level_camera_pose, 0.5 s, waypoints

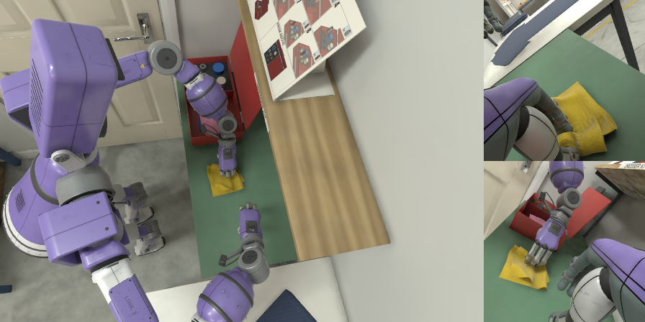R 107 960 163, 1 97 24, 4 -24 97, 29, tips 15 25 125, 21 69 126, 4 69 125, -13 70 121. L 43 1097 380, 0 100 -3, -15 3 99, 17, tips 15 -28 125, 21 -62 126, 4 -58 126, -13 -56 122. Base. Camera 1113, 10 93 36, 99 -11 0
R527740291501597524504476597029t500500500i500500500m500500500r500500500 L511774345500600497485503599017t500500500i500500500m500500500r500500500 B500500500

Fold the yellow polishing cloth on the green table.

R527740291501597524504476597030i500501500m500501500 L511775345500600498485502599000t499489500i500499500m500502500r500509500
